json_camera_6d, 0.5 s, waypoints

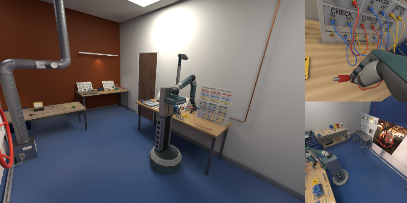R 697 166 2171, -25 83 51, 96 26 4, 0, tips 11 39 124, 17 48 125, 6 45 62. Base. Camera 1711, 5 -96 -28
{"arm": {"position": [0.697, 0.166, 2.171], "rotation": [0.098, -0.498, 0.862, 0.964, 0.262, 0.042], "gripper": 0.000, "thumb": [0.011, 0.039, 0.124], "index": [0.017, 0.048, 0.125], "middle": [0.006, 0.045, 0.062]}, "base": [0.000, 0.000, 0.000]}

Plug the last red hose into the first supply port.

{"arm": {"position": [0.686, 0.233, 2.250], "rotation": [0.196, -0.676, 0.711, 0.975, 0.214, -0.066], "gripper": 0.000, "thumb": [0.016, 0.059, 0.118], "index": [0.021, 0.030, 0.116], "middle": [0.006, 0.045, 0.062]}, "base": [0.000, 0.000, 0.000]}
